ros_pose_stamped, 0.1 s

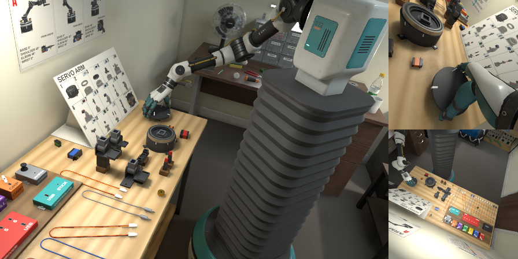R 346 -504 22, 3 1 -100, 96 27 3, 96, tips 16 -20 119, 21 113 120, 4 112 122, -13 109 120, -28 105 102. Base. Camera 897 582 758, -49 -68 -55, -86 48 17
pose: {position: {x: 0.3458, y: -0.5038, z: 0.0221}, orientation: {x: 0.605, y: 0.796, z: 0.012, w: 0.008}}
gripper: {position: 0.0960}
thumb: {thumb_x: 0.0156, thumb_y: -0.0203, thumb_z: 0.1188}
index: {index_x: 0.0211, index_y: 0.1126, index_z: 0.1203}
middle: {middle_x: 0.0042, middle_y: 0.1122, middle_z: 0.1222}
ring: {ring_x: -0.0127, ring_y: 0.1089, ring_z: 0.1205}
little: {little_x: -0.0282, little_y: 0.1046, little_z: 0.1021}
base: {forward: 0.0000, left: 0.0000, turn_left: 0.000}

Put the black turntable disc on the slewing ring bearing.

pose: {position: {x: 0.3466, y: -0.5032, z: 0.0398}, orientation: {x: 0.605, y: 0.796, z: 0.012, w: 0.009}}
thumb: {thumb_x: 0.0132, thumb_y: -0.0008, thumb_z: 0.1238}
index: {index_x: 0.0210, index_y: 0.0887, index_z: 0.1263}
middle: {middle_x: 0.0042, middle_y: 0.0976, middle_z: 0.1244}
ring: {ring_x: -0.0117, ring_y: 0.1048, ring_z: 0.1214}
little: {little_x: -0.0282, little_y: 0.1045, little_z: 0.1022}
